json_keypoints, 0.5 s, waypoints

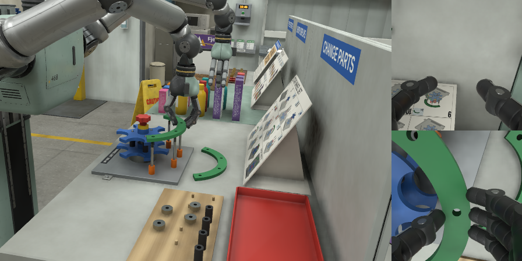R 504 44 137, -3 -2 -100, 95 31 -3, 23, tips 0 -21 145, 23 18 146, 0 20 146, -23 18 146. L 588 327 215, 0 -1 -100, 0 100 -1, 41, tips 0 30 145, 23 -102 129, 0 -28 146, -23 -100 131. Base. Camera 704 -1021 495, -13 93 -34, 98 16 6
{"right": {"points": [506.6, 46.4, 257.3, 482.9, 37.3, 138.0, 524.2, 50.7, 136.7], "thumb": [0.0, -21.1, 144.6], "index": [23.0, 18.3, 146.1], "middle": [0.0, 20.0, 146.4], "ring": [-23.0, 18.4, 146.1]}, "left": {"points": [588.4, 328.7, 334.6, 588.3, 357.6, 214.3, 588.5, 297.0, 215.0], "thumb": [0.0, 30.2, 144.9], "index": [23.0, -102.1, 129.4], "middle": [0.0, -28.1, 146.4], "ring": [-23.0, -100.5, 131.1]}, "base": [0.0, 0.0, 0.000]}

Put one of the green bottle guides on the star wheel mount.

{"right": {"points": [507.0, 45.8, 245.1, 488.5, 38.6, 125.9, 515.7, 47.3, 124.5], "thumb": [0.0, -6.3, 139.3], "index": [23.0, 11.3, 144.1], "middle": [0.0, 10.7, 143.5], "ring": [-23.0, 11.2, 144.0]}, "left": {"points": [588.6, 328.3, 334.6, 588.6, 357.5, 214.2, 588.7, 296.2, 215.0], "thumb": [0.0, 30.4, 145.2], "index": [23.0, -101.5, 129.7], "middle": [0.0, -28.4, 146.3], "ring": [-23.0, -103.6, 128.0]}}
